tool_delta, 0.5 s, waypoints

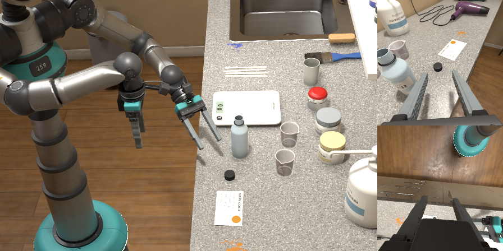R -215 1117 1248, 0 100 -1, 6 1 100, 53. L -35 1249 1354, 44 54 -72, -85 1 -52, 50. Camera 1333, -5 66 75, 100 8 0

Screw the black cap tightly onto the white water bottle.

R500500500500500500500 L487492611497500502497
